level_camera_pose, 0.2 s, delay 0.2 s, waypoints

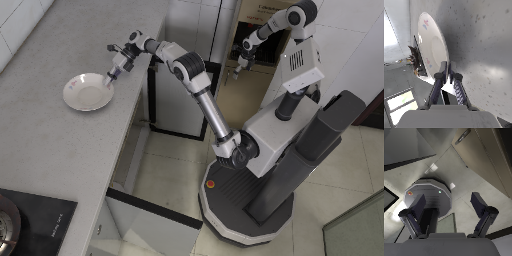R 383 1133 1160, 1 100 0, 75 0 66, 96. L -271 948 867, -58 57 -58, 40 82 41, 5. Camera 1832, 8 82 57, 100 -10 0
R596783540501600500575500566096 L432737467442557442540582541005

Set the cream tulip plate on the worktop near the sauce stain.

R596783540500600500575500567096 L432738467441556442539583540000
